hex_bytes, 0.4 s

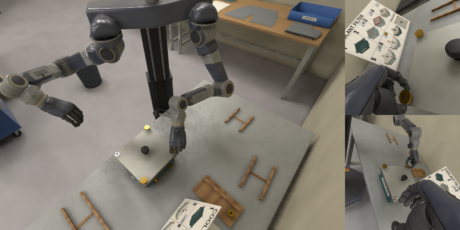R -469 595 498, -1 100 0, 100 1 -4, 40, tips 15 19 124, 21 74 126, 4 74 125, -13 75 122, -28 76 109. L -30 789 448, 0 100 0, 9 0 100, 7, tips 4 -31 124, 27 -62 125, 6 -44 69, -10 -42 62, -22 -40 56. Base. Camera 916, -4 76 65, 100 5 0

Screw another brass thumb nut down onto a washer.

80080080080080080095E800800800800800800800800800800800800800800800800800800800800800F017788A881C872758833800800800800800800800800800800800800
